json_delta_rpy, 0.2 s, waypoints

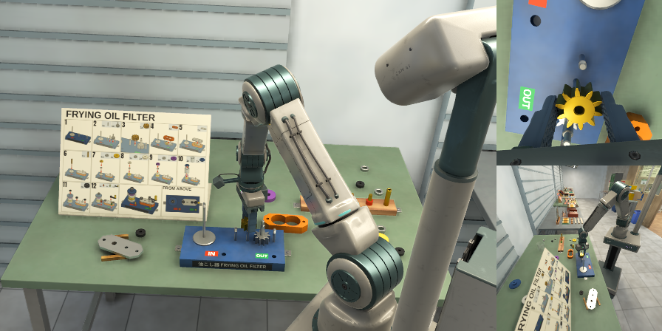R 484 -233 93, 0 -1 -100, 79 -61 0, 44. Base. Camera -195 785 1060, 47 -70 -54, -81 -58 4

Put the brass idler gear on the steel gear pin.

{"arm": {"position": {"x": 0.7, "y": 5.5, "z": -2.4}, "rotation": {"roll": 0.0, "pitch": 0.0, "yaw": 0.3}, "grip": 0.34}}
